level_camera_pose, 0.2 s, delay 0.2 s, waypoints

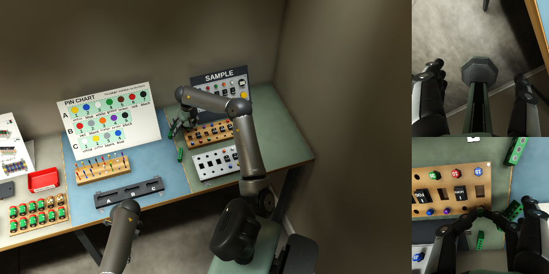R -87 1463 1142, 0 100 0, -95 0 -31, 8, tips 0 -14 144, 23 80 144, 0 12 146, -23 82 144. L -291 1439 556, 0 100 0, 38 0 93, 126, tips 0 76 145, 23 -74 147, 0 -74 147, -23 -74 147. Base. Camera 2385, 0 80 59, 100 0 0
R478866535500600500405500469008t500500500i500500500m500500500r500500500 L427860389500600500538500593126t500500500i500500500m500500500r500500500 B500500500

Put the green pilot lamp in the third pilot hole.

R494862520500600500405500469000t500514494i500499500m500479489r500497501
